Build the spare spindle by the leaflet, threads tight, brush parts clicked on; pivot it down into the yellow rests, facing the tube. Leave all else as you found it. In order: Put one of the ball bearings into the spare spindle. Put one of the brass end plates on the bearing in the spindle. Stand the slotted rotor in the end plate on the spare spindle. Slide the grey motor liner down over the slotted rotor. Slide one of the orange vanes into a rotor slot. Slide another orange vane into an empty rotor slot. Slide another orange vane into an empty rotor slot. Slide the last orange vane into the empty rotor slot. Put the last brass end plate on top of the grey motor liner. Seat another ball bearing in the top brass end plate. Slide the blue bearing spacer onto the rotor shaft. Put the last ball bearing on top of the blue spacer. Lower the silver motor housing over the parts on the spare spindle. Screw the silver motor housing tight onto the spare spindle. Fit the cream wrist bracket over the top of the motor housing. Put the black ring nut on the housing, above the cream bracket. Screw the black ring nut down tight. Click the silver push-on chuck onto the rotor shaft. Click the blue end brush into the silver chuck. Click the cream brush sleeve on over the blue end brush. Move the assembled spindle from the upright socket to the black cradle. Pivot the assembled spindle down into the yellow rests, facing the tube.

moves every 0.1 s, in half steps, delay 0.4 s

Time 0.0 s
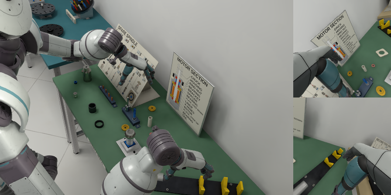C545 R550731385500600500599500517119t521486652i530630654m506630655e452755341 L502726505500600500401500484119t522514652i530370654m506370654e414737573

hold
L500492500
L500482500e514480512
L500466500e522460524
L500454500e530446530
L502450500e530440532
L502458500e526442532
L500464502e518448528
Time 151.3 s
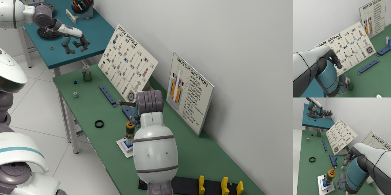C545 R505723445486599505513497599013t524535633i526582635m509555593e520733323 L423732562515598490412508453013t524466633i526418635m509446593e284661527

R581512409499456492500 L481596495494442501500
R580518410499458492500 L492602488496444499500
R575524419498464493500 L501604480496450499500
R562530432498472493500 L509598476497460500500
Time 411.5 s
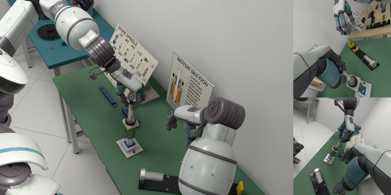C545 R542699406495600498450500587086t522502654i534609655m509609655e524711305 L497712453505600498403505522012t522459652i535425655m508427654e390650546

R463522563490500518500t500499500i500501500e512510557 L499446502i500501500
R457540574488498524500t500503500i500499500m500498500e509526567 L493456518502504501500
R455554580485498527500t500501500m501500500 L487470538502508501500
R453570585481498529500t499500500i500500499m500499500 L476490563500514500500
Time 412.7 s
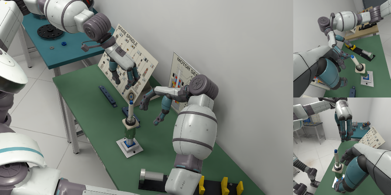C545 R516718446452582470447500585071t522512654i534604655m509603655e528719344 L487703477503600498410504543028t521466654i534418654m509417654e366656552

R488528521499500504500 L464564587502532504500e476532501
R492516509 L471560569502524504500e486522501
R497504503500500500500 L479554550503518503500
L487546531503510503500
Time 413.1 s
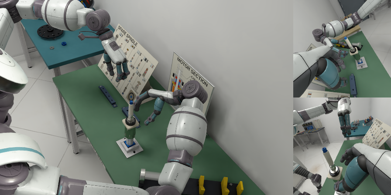C545 R509732458441572463446500584072t522512654i534604655m509604655e524728356 L476716504502600499430502572028t521466654i534418654m509417654e350670554

L493532518502504501500
L496520507
hold
hold
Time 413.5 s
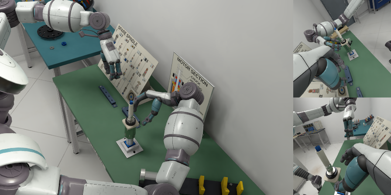C545 R507736460440571462447500585072t522512654i534604655m509604655e524730357 L471727517501600499442501582028t521466654i534418654m509417654e347674554

hold
R495508496
R488514493
R482522490e493510481
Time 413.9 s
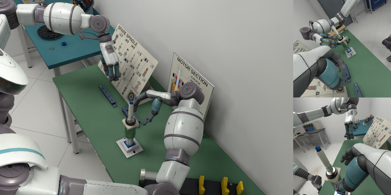C545 R508735460440571462447500585072t522512654i534604655m509604655e524729357 L470731519500600500444500583028t521466654i534418654m509417654e347675554

R479526488e492512478
R477530484e492518475
R476534482e490522474
R480526486
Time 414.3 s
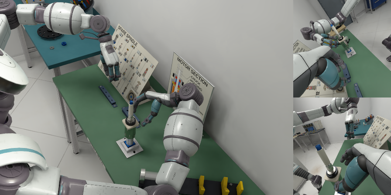C545 R506737459440571462447500585072t522512654i534604655m509604655e524730356 L470731519500600500444500583028t521466654i534418654m509417654e347675554

R482522490
R486516491 L500502500
R491512495
R497506497
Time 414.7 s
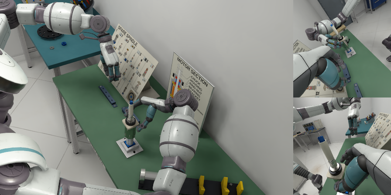C545 R502743456440571462447500585072t522512654i534604655m509604655e522734351 L470731519500600500444500583028t521466654i534418654m509417654e347675554

R498502499
hold
hold
R502500501500502500500t500501500i500498500m500498500
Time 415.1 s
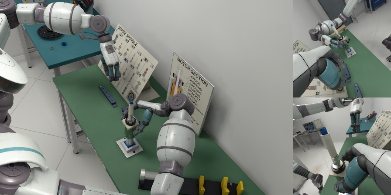C545 R499747454440571462447500585072t522512654i534604655m509604655e521736349 L470731519500600500444500583028t521466654i534418654m509417654e347675554

Rt500504500i500495500m500495500
Rm500495500
R500498500t500504500i500495500m500495500
Rt500504500i500495500m500495500
Ri500495500m500495500
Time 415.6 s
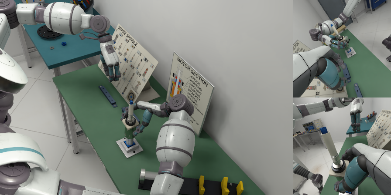C545 R498747454440571463447500585072t522512654i534604655m509604655e521736348 L470731519500600500444500583028t521466654i534418654m509417654e347675554

Rt500504500i500495500m500495500
Rt499504500i500495500m500495500
Rt499504500i500495500m500495500
Rt500499500i500495500m500495500
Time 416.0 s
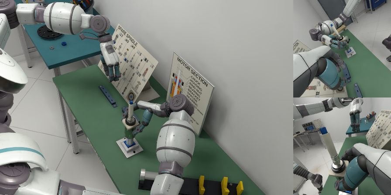C545 R499747454440571463447500585059t522517654i534597655m509597655e521736348 L470731519500600500444500583028t521466654i534418654m509417654e347675554

Ri500495500m500495500
R500500500i500495500m500495500
Ri500495500m500495500
Ri500495500m500495500
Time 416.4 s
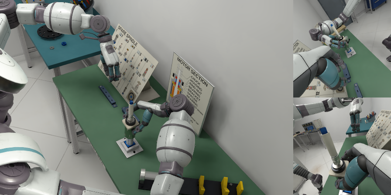C545 R499747454440571463447500585051t521520654i534592655m509591655e521736348 L470731519500600500444500583028t521466654i534418654m509417654e347675554

Rt500503500i500499500m500499500
Rt501514498i499495499m500495498
Rt502526495i499490497m499489496
Rt502535491i498484495m499484493
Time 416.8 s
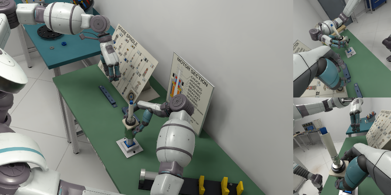C545 R498747454440571463447500585047t522518654i534585655m509586655e521736348 L470731519500600500444500583028t521466654i534418654m509417654e347675554

Rt502533492
Rt503534492i498482495m499482494
hold
hold
hold
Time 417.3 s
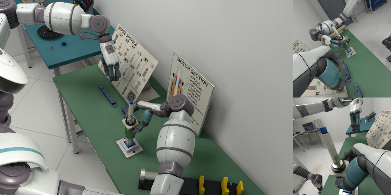C545 R499747454440571463447500585041t521522653i533584654m509584654e521736348 L470731519500600500444500583028t521466654i534418654m509417654e347675554

R500498500
R500496500
R500492500
R500488500
R500484500
R502478501
R502472501
R500468500
R502460501
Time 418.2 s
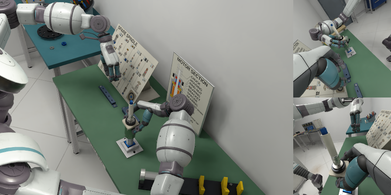C545 R498746454440571463447500585041t520522653i533583655m508584655e521736348 L470732519500600500444500583028t521466654i534418654m509417654e347675554

R503460503
R502462501
R500466500
R506466499
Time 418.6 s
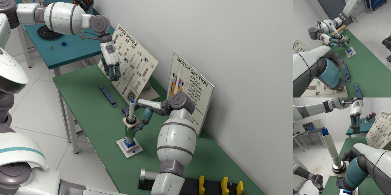C545 R499743454440571463447500585041t518522653i533583655m508584655e521735348 L470732519500600500444500583028t521466654i534418654m509417654e347675554

R513468497
R522470492e510482498
R533472488e511480493
R544476484500502500500e509480489
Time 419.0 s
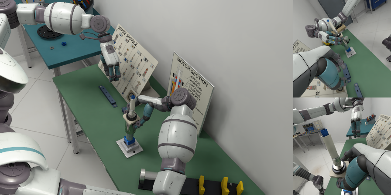C545 R499737454440571463447500585041t517522653i533583655m508584655e522733349 L470732519500600500444500583028t521466654i534418654m509417654e347675554

R554478482498506499500t507535491i498484495e509480486
R563480477498510499500e508480478
R571482473498514499500e507480470
R581484468498520499500e508478462
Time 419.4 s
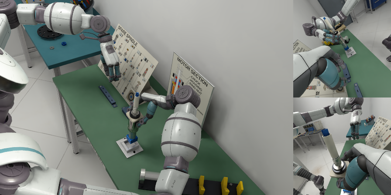C545 R504732452440571463448500585041t517522653i533583655m508584655e524729348 L470732519500600500444500583028t521466654i534418654m509417654e347675554

R588486466498524499500e506480458
R592488464497526497500e504480457
R592492464498526496500e505480460
R589496465498526496500e503480461
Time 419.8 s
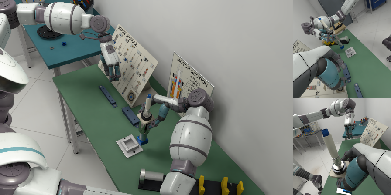C545 R516730448437571468454500589041t517522653i533583655m508585655e526726344 L470732519500600500444500583028t521466654i534418654m509417654e347675554

R586496465498526496500e499484463
R585498466498526496500e500484469
R583502465497526497500e499486470
R579504467498524499500e501488477
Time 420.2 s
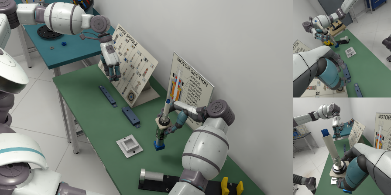C545 R535730441433571479472501596041t517522653i533583655m508585655e527723336 L470732519500600500444500583028t521466654i534418654m509417654e347675554

R574504470500520497500e500488484
R566506474500518497500e502488488
R559508476498516496500e502490494
R552512478497512497500e502492501
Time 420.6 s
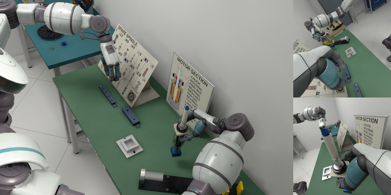C545 R553731434431572492491503600041t517522653i533583655m508585655e527720329 L470732519500600500444500583028t521466654i534418654m509417654e347675554

R545510483498508499500e502490504
R537510487498506499500e504492511
R530512489e501496514
R525512492e501494514
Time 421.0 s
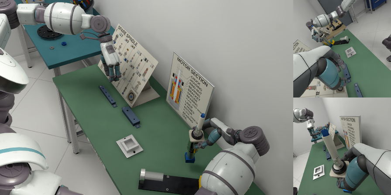C545 R568735429431573502505503600041t517522653i533583655m508585655e527719326 L470732519500600500444500583028t521466654i534418654m509417654e347675554

R518514494e500498513
R512512495e500500510
R505508497e499498504
R501504498
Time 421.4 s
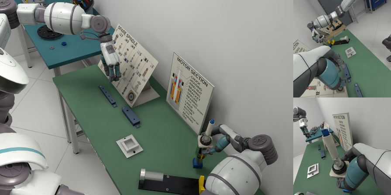C545 R577740425432573505511503599041t517522653i533583655m508585656e527718328 L471732519500600500444500583028t521466654i534418654m509417654e347675554

R500500500
R500500500
R500498500
R498496499
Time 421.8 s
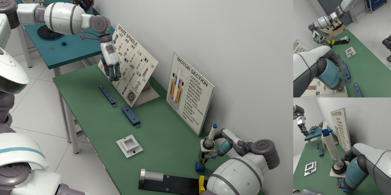C545 R580745424432573504510504599041t517522653i533583655m508585656e527719330 L471732519500600500444500583028t521466654i534418654m509417654e347675554

R498496499
R500496497502500501500
R501498498503500503500
R500500500505500504500
